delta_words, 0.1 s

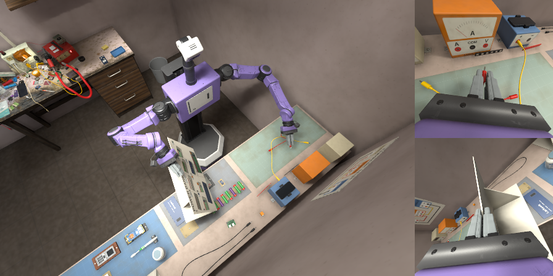R -185 973 272, 55 58 -60, -82 50 -27, 7. L 496 1265 550, 15 59 -79, -98 0 -19, 11. Base. Camera 1363, -5 90 43, 100 5 0

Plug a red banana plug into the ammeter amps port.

R up 1 tipaway 0 close 7 L right 24 up 1 near 2 ccw 12 close 10 B500500500
